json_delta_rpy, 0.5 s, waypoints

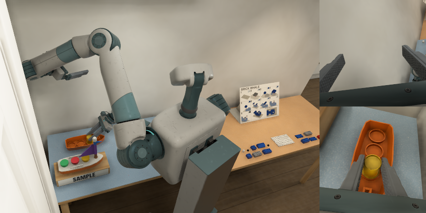R 693 114 57, 21 72 -66, 96 -27 1, 37. L 667 161 640, 31 -91 -27, -90 -18 -41, 128. Camera -400 642 1317, 54 -56 -63, -65 -75 11

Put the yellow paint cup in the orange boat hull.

{"right": {"position": {"x": -0.8, "y": -0.3, "z": -4.2}, "rotation": {"roll": -0.1, "pitch": -0.2, "yaw": 0.1}, "grip": 0.37}, "left": {"position": {"x": 0.1, "y": -0.1, "z": 0.0}}}
